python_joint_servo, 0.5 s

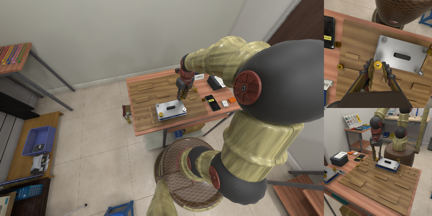R joints 6 -11 31 112 0 48 154, 438 -42 105, 0 0 -100, -33 94 0, 25. Torso joints 102. Camera 38 177 755, 46 -10 -88, -21 -98 0
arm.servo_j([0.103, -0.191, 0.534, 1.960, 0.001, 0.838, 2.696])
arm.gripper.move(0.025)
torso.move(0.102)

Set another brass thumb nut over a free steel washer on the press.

arm.servo_j([0.104, -0.204, 0.553, 1.948, 0.000, 0.842, 2.910])
arm.gripper.move(0.040)
